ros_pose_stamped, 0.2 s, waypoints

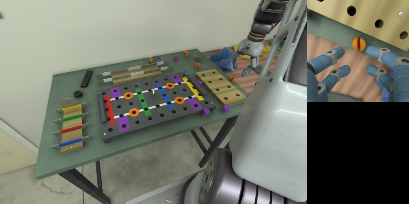R 713 -428 52, 0 0 -100, 92 40 0, 35, tips 18 -29 146, 18 22 145, -18 22 145, -18 -22 145. Camera 300 163 461, 64 -23 -73, -34 -94 0
pose: {position: {x: 0.7130, y: -0.4280, z: 0.0522}, orientation: {x: 0.547, y: 0.837, z: 0.000, w: 0.001}}
gripper: {position: 0.0349}
thumb: {thumb_x: 0.0184, thumb_y: -0.0292, thumb_z: 0.1457}
index: {index_x: 0.0184, index_y: 0.0217, index_z: 0.1449}
middle: {middle_x: -0.0184, middle_y: 0.0217, middle_z: 0.1449}
ring: {ring_x: -0.0184, ring_y: -0.0216, ring_z: 0.1449}

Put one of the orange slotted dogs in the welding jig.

pose: {position: {x: 0.7140, y: -0.4275, z: 0.0525}, orientation: {x: 0.546, y: 0.838, z: -0.001, w: 0.003}}
gripper: {position: 0.0410}
thumb: {thumb_x: 0.0184, thumb_y: -0.0287, thumb_z: 0.1468}
index: {index_x: 0.0184, index_y: 0.0291, index_z: 0.1467}
middle: {middle_x: -0.0184, middle_y: 0.0291, middle_z: 0.1467}
ring: {ring_x: -0.0184, ring_y: -0.0291, ring_z: 0.1467}
